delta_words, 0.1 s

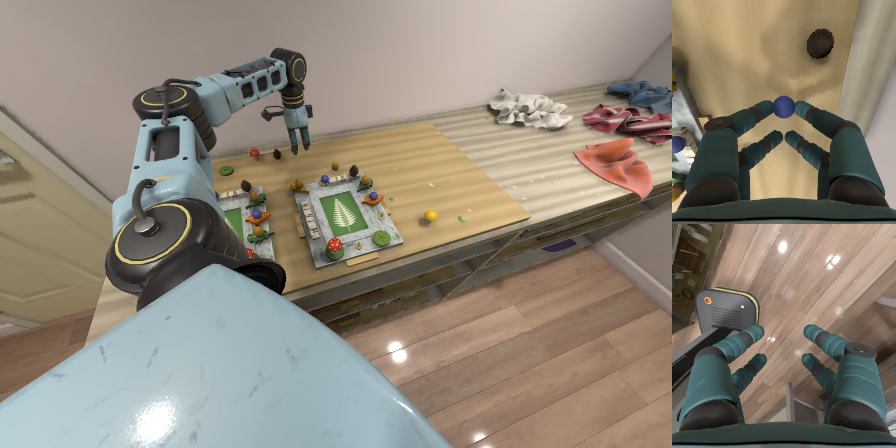R 460 373 -183, 0 100 0, 82 0 -58, 40, tips 18 -28 131, 19 28 131, -19 28 131, -19 -28 131. L -116 427 629, 0 100 1, -26 -1 96, 18, tips 18 17 131, 19 -18 131, -19 -9 128, -19 9 128. Base. Head 46 53. Camera 1344, 0 80 60, 100 0 0

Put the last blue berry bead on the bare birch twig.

R right 0 open 1t500500500i500500500m500500500r500500500 L right 13 up 16 near 62 tipnear 1 ccw 7 close 14t500497499i500505499m500495501r500505501 B500500500 E500500
